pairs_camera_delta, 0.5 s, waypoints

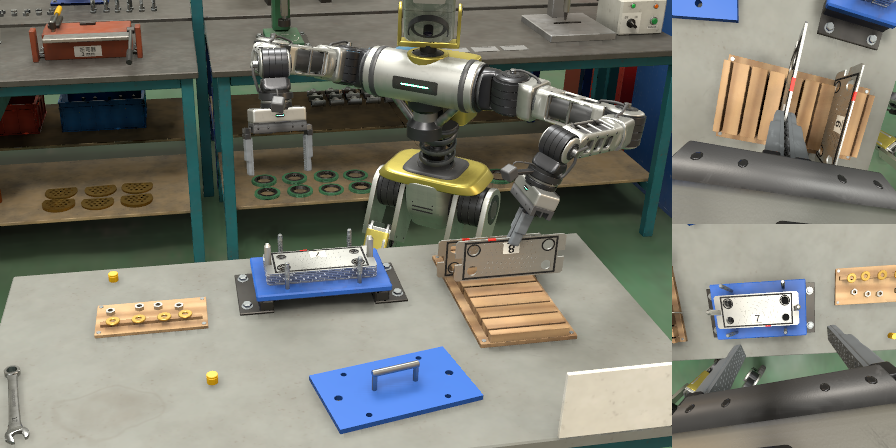R -115 -116 1852, 4 98 19, -94 10 -32, 110. L 355 28 1808, -34 87 37, -17 -44 88, 3. Base. Camera 1002, 1 -89 -45

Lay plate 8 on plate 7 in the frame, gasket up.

R: position x=+0 y=+0 z=+0 | L: position x=-63 y=-50 z=-8 rotation rx=-12.8 ry=+0.9 rz=-2.1 grip=-3 | base forward=+0 left=+0 turn_left=+0.0
